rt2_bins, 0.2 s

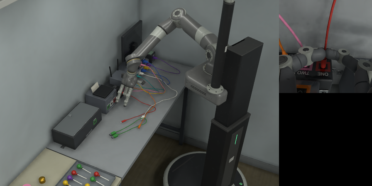R 552 250 41, 13 5 -99, -41 91 0, 0, tips 0 -12 159, 30 107 170, 0 8 162, -30 106 170. Base. Camera -971 1521 1523, 60 -54 -60, -66 -75 1

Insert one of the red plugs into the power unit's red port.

0 128 128 128 128 128 128 255 128 127 128 128 130 127 128 130 128 128 130 127 128 128 128
